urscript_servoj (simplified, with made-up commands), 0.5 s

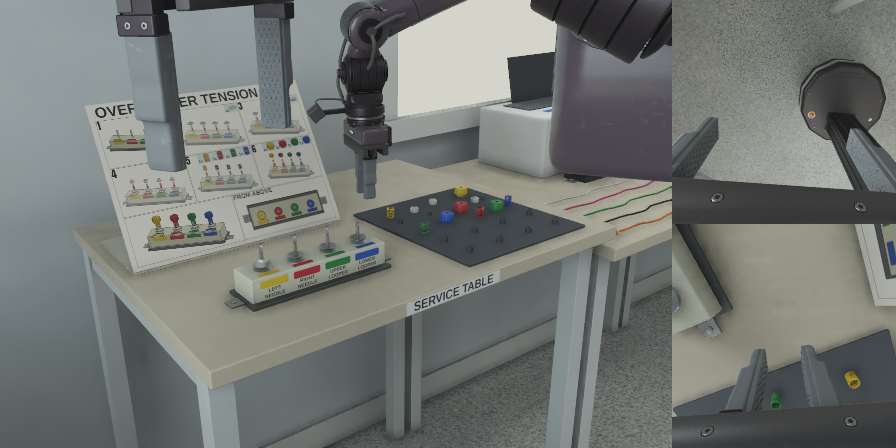R joints 101 52 -120 90 -68 7 85, 505 -325 948, 0 0 -100, 67 -74 0, 29. L joints 28 137 -11 131 -77 47 119, 286 393 1221, 0 0 -100, 0 -100 0, 110. Torso joints 809. Base. Camera 37 742 1308, 42 -84 -34, -90 -43 -3
right: servoj([1.7598, 0.9123, -2.1025, 1.5689, -1.1880, 0.1137, 1.4831])
right: rq_move(189)
left: servoj([0.4947, 2.3985, -0.1837, 2.2816, -1.3460, 0.8116, 2.0852])
left: rq_move(0)
set_torso([0.809])
set_base([0.000, 0.000, 0.0000])

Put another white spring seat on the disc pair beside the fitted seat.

right: servoj([1.7151, 1.1097, -2.1458, 1.4301, -1.1367, 0.1199, 1.1646])
left: servoj([0.4929, 2.3972, -0.1837, 2.2823, -1.3448, 0.8091, 2.0870])
